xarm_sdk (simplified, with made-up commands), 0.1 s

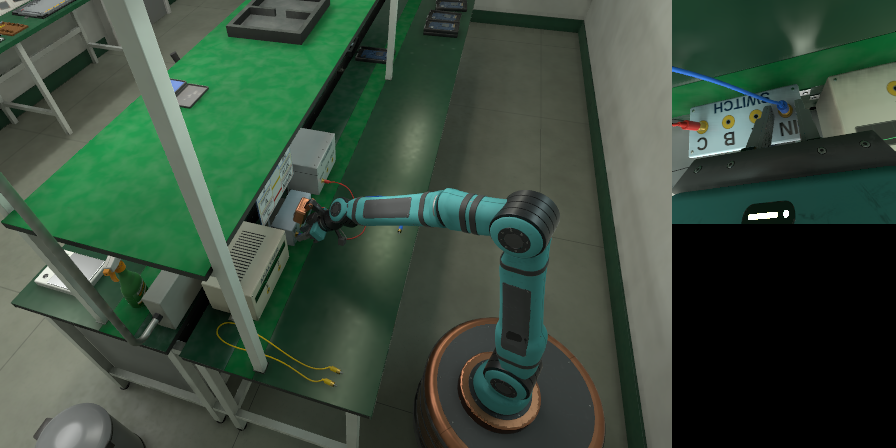R 661 -497 49, 66 -29 -69, 41 91 0, 30. Camera 628 471 1177, -6 -66 -75, -99 12 -3
arm.set_servo_cartesian([661.2, -497.0, 48.9, -180.0, 46.1, 156.1])
arm.set_gripper_position(233)

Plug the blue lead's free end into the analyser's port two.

arm.set_servo_cartesian([646.4, -492.0, 65.0, -180.0, 46.0, 156.5])
